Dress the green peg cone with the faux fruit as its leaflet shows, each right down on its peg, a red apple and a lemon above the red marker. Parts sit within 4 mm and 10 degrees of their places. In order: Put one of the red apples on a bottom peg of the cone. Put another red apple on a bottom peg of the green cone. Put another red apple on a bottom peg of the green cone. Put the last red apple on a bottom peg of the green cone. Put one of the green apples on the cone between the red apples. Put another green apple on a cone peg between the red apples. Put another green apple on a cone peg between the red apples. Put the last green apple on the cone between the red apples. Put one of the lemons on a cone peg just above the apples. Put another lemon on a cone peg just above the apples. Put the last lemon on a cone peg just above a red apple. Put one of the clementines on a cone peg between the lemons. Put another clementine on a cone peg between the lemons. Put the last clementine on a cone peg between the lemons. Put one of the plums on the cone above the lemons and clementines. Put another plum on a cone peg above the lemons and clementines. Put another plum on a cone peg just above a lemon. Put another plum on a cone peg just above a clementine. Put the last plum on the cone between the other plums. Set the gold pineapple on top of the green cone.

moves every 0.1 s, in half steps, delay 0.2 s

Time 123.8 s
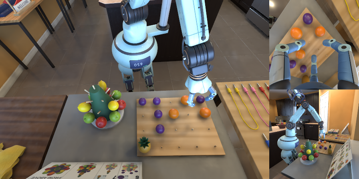C553 R569631331527596493522487403056t500464646i531518646m468518646e523506385

R528542492497498499500
R512524497
hold
R500502500
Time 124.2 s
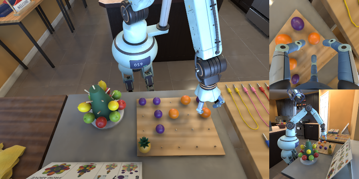C553 R577640329527596493524486404056t500464646i531518646m468518646e529513381

hold
hold
hold
R504518500t500498500i502501500m498502500
R512538500
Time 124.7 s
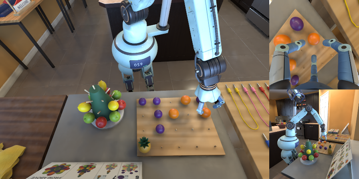C553 R577640329527596493524486404056t500464646i531518646m468518646e530514380

R515550498
R514550496
R511540498
R506528499
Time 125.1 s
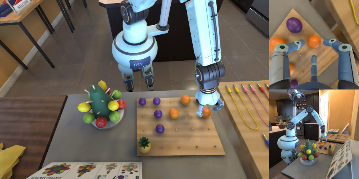C553 R579649328527596493524486404060t500462646i533519646m467519647e533521376

R504514500
R502504499
R500500500
hold
